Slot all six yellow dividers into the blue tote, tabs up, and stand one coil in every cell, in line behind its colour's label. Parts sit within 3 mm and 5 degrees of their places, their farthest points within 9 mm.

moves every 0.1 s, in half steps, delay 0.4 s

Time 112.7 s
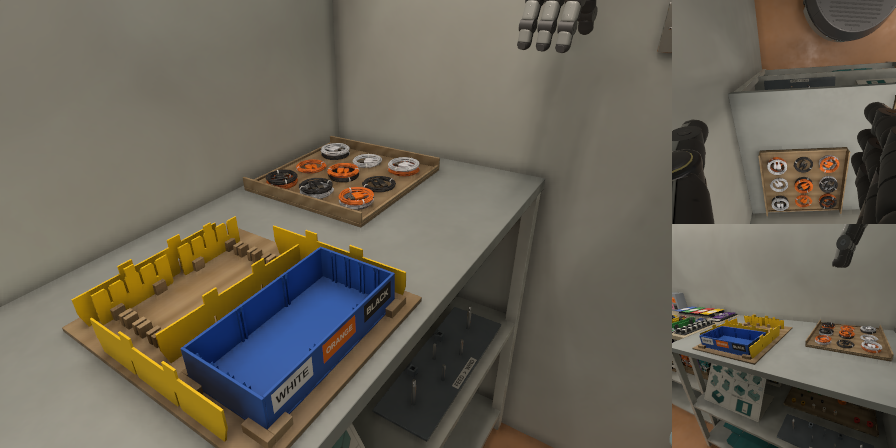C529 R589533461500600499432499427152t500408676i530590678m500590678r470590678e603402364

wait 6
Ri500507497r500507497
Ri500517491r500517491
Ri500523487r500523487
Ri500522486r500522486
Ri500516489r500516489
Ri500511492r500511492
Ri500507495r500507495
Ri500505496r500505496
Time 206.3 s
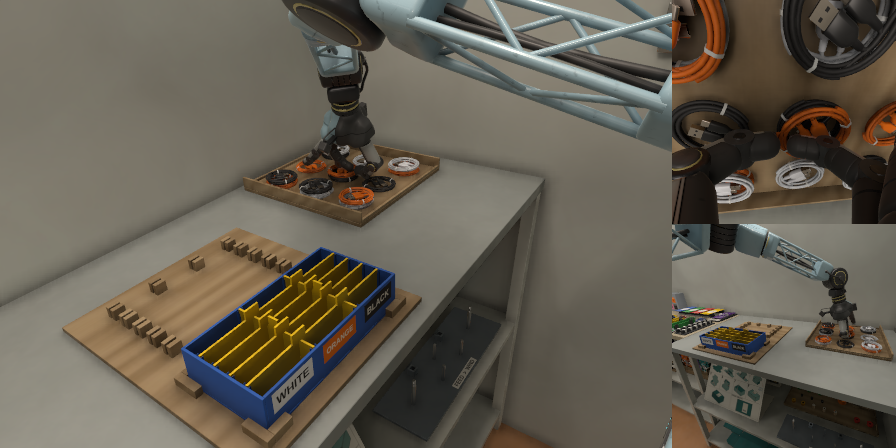C529 R499614511508595530421488560005t500484658i530617663m500513659r470619662e498505382

R508454454471500521500i500493504m500489494r500497502e543436518
R511458435468500524500i500492505r500496503e544432514
R511462418467498523500i500492504r500495503
R511466403467498523500i500495503r500498501
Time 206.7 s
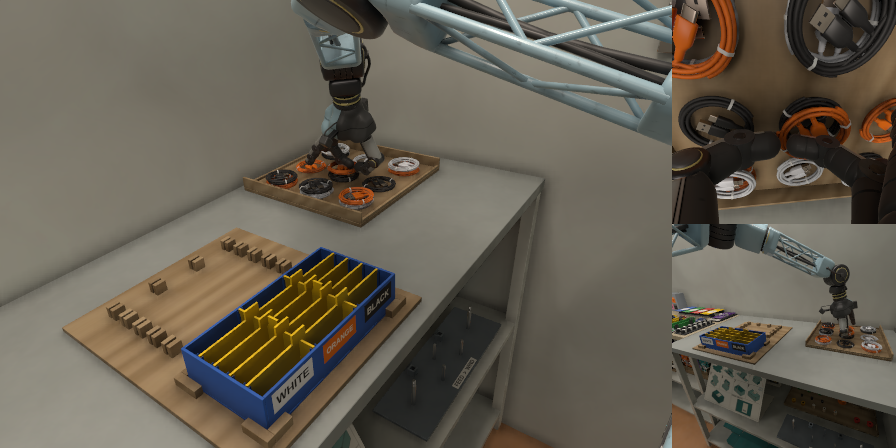C529 R500609508504597525421488560005t500485658i530609669m500513660r470609669e502497383

R513470394468498522500i500497501r500501499
R512478389471498521500i500497501r500499500e532436486
R513484387472498519500e527444482
R511488386472500519500i500497501r500496502e529448483
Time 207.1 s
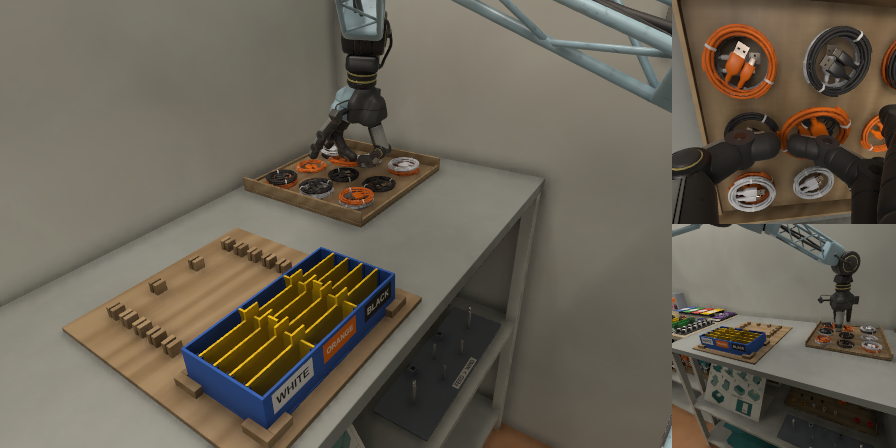C529 R501601494489599505422488561005t500485658i530599675m500513660r470605672e510483384

R511490386473500518500r500495502e529452486
R511492386473498518500e528456488
R509496385473498518500r500495502e526462491
R511500386473498518500r500495502e525470495
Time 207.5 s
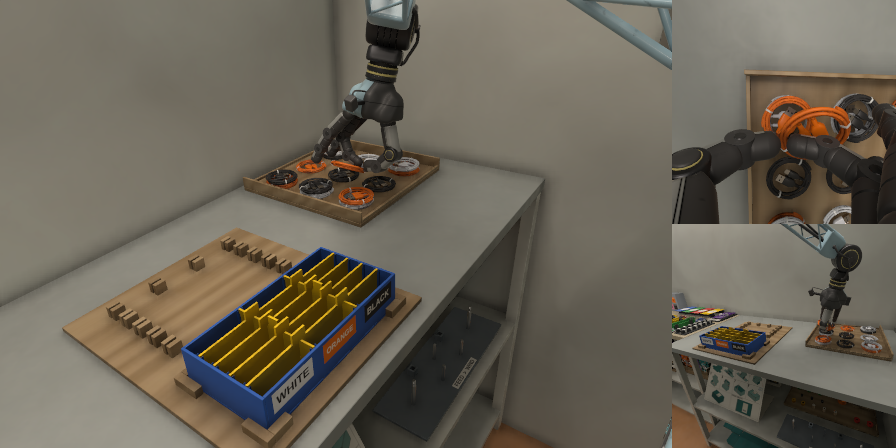C529 R503597471475596487423489563005t500485658i530596676m500513660r470603673e516470380

R509502385473498518500e526476498
R509506385472498519500e524482504
R507510385469498520500e519492511
R507516388469498520500e516504523
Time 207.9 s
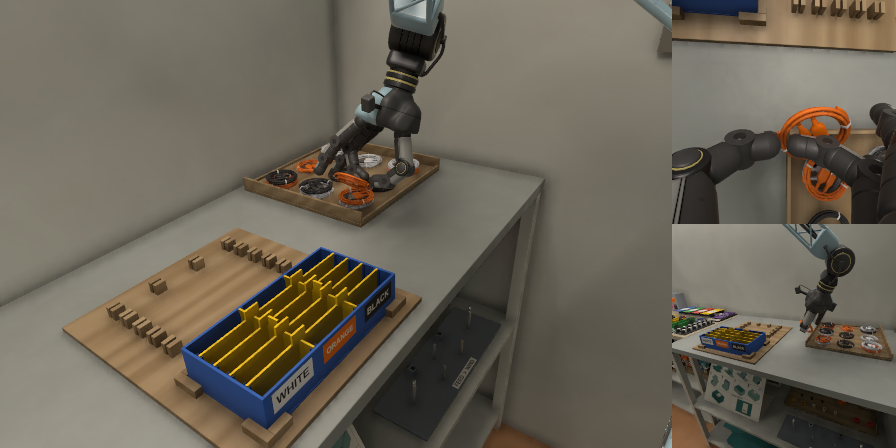C529 R505595448463588471424490564005t500485658i530595676m500513660r470598675e521461377

R505522394468498522500e512514532
R501526403467498523500e508530545
R500532420467498523500e504548557
R498536436470498523500e502558560
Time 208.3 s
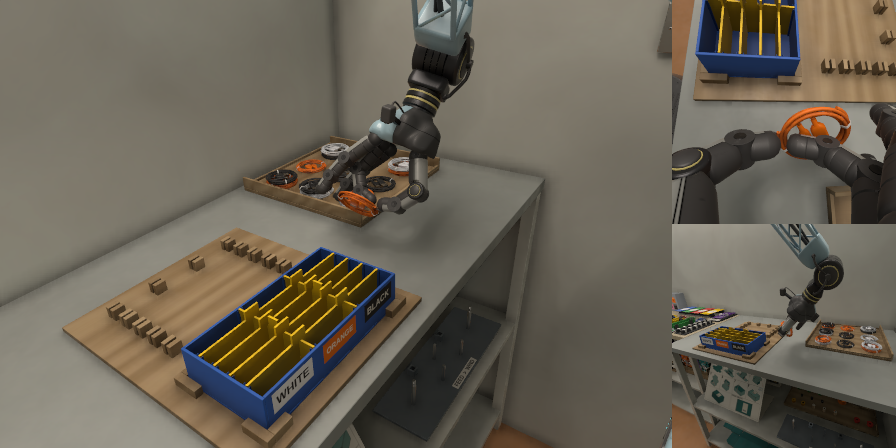C529 R506596425453576455425491565005t500485658i530595676m500513660r470595676e525459378

R497538452475498519500
R497534469482498512500
R499526487t500506496m500490494
R501514496t500504498i500499500m500494496
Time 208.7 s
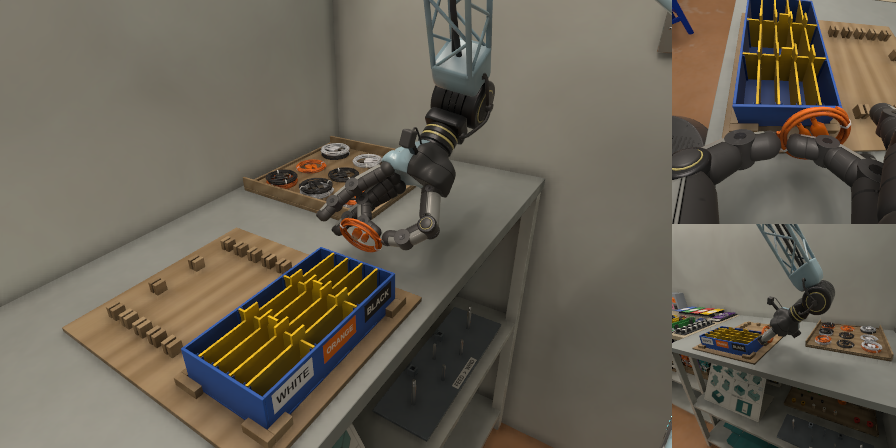C529 R506601406443557441425494566005t500485658i530595676m500513660r470595676e526466388

R501506498t500503498i500501500m500495497
Ri500502499r500501499
Rr500502499
Ri500502499
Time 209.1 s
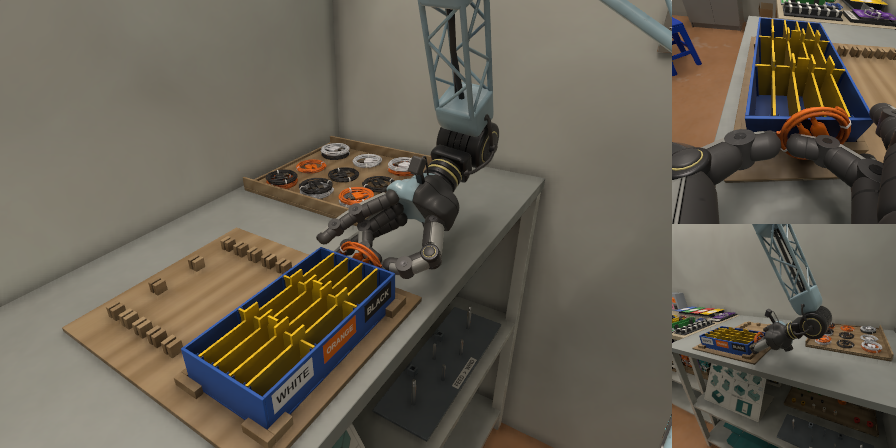C529 R506607401440547435425495566005t500485658i530595676m500513660r470595676e526473394

hold
R500502500
R500504500
R500508500
R500510500t500502499m500496498r500501500
Rt500501499m500499499
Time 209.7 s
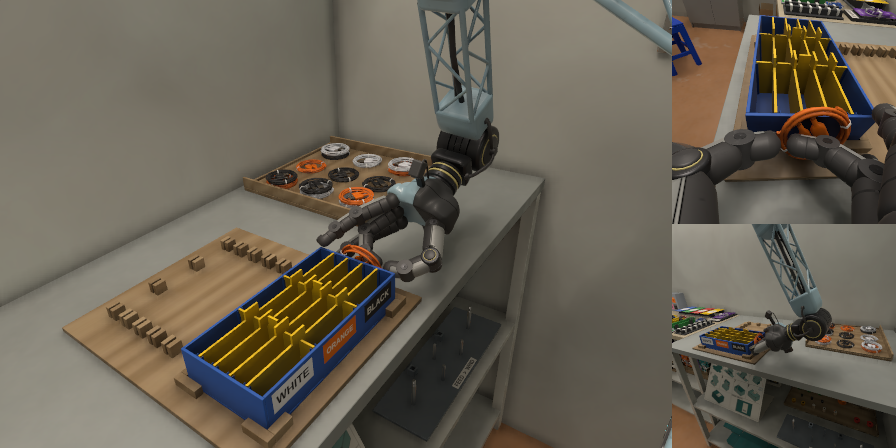C529 R506608400440547435425495566005t500485658i530597675m500513660r470596675e526474394

R500504500500500500500t500499500m500501500r500499500
Rr500499500
Rt500498500m500502500
R500502500
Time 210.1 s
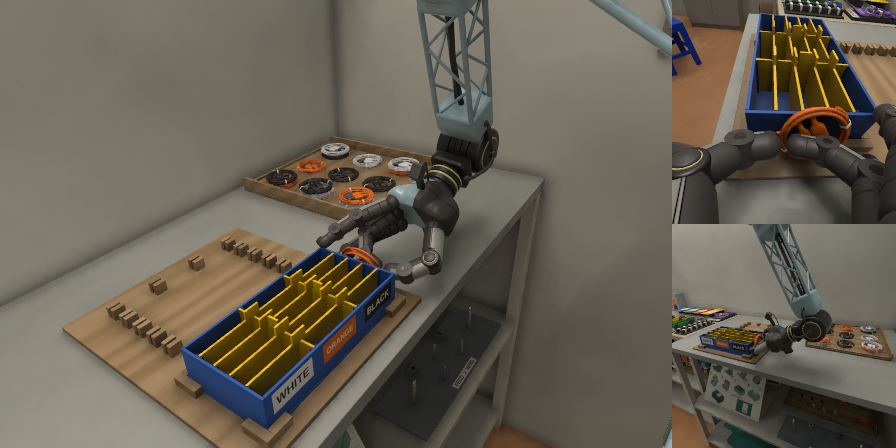C529 R506609400440546435425495566005t500484658i530598675m500513660r470597675e526475395

hold
R501502498t500497500i500498501m500502500
R503502499m500502500
R508500506
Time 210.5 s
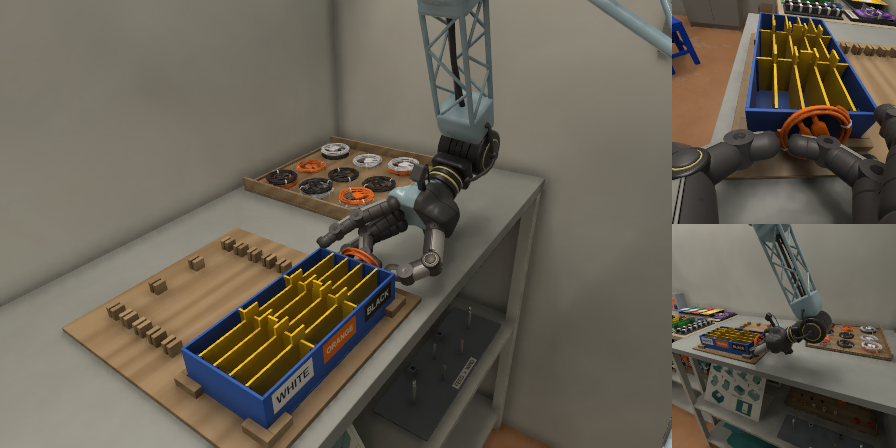C529 R506609400439546435425494566008t500483658i530598675m500514660r470596675e526475395

R512498514503496499500
R512494518509490501500i500497501
R509488516513484502500i500512494r500512494e495490487
R504484512519478504500i500517491r500516491e490482476
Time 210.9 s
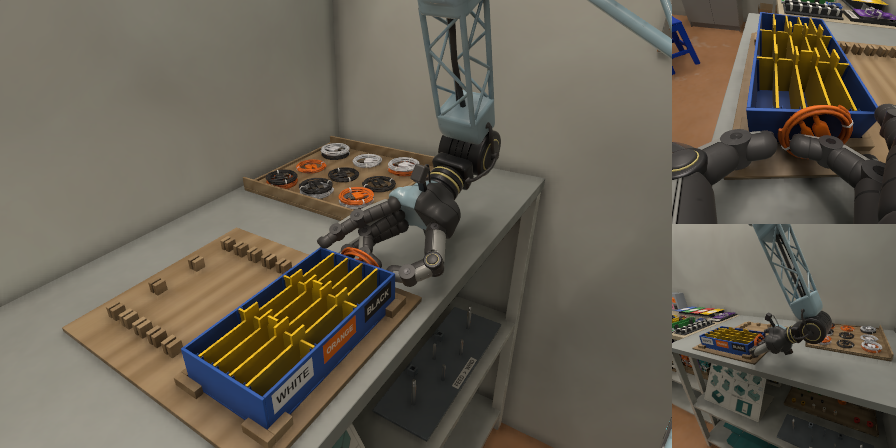C529 R506609401439546435425494566012t500481658i530598675m500516660r470596675e527475395

R500482507524472507500i500516490r500521487
R497478508526468508500i500514490r500517488
R494478505527468507500i500512491
R492478504527470507500t500501500i500510492r500507494
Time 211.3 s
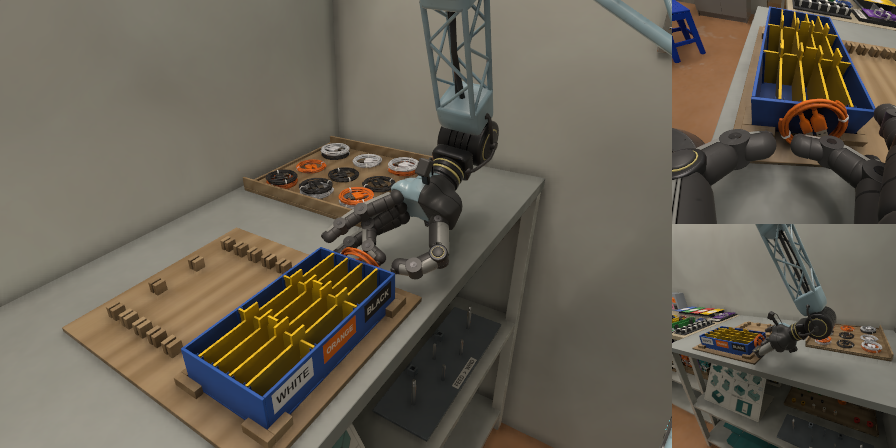C529 R509608404445551434419487557013t500480658i530606671m500516660r470605671e526473393

R491478503527470507500i500506495
R491478503527468507500r500503498e491466457
R489480502527468507500e490466454
R487480498526468508500e495466455
